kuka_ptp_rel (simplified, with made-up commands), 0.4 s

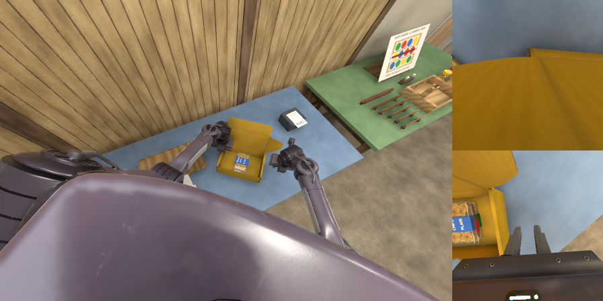R joints 13 8 -26 75 -24 -70 43, 510 -91 124, 21 2 -98, 11 -99 0, 22. L joints 19 6 -8 53 -24 -70 35, 513 209 61, 0 0 -100, 11 -99 0, 9. Torso joints 944. Base. Camera 117 25 877, 44 18 -88, 38 -93 0

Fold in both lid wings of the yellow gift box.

R: PTP_REL {A1 -0.01, A2 0.01, A3 0.38, A4 -0.17, A5 -0.25, A6 0.18, A7 -0.14}
L: PTP_REL {A1 0.18, A2 -0.10, A3 -0.31, A4 -0.19, A5 0.23, A6 -0.05, A7 0.08}
L: GRIP(0.3)
SET_base({forward 6.0, left -22.4, turn_left 2.57})
